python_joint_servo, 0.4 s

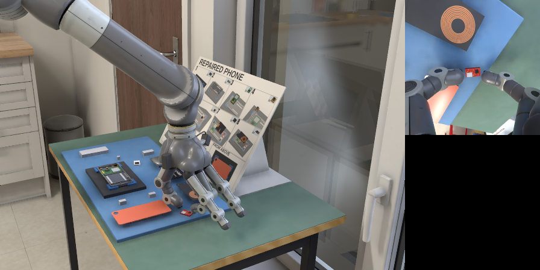R joints 7 68 -22 61 6 61 16, 744 -227 22, 3 -6 -100, 50 -86 6, 26, tips 0 -26 158, 30 125 156, 0 24 160, -30 125 157. Torso joints 798. Base. Camera 408 -1069 553, 38 85 -36, 91 -40 0
arm.servo_j([0.114, 1.191, -0.378, 1.058, 0.100, 1.066, 0.271])
arm.gripper.move(0.026)
arm.move_thumb(0.000, -0.026, 0.158)
arm.move_index(0.030, 0.125, 0.156)
arm.move_middle(0.000, 0.024, 0.160)
arm.move_ring(-0.030, 0.125, 0.157)
torso.move(0.798)
base.move(0.000, 0.000, 0.000)

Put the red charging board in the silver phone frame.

arm.servo_j([0.118, 1.207, -0.375, 1.046, 0.104, 1.059, 0.274])
arm.move_index(0.030, 0.125, 0.157)
arm.move_ring(-0.030, 0.124, 0.157)
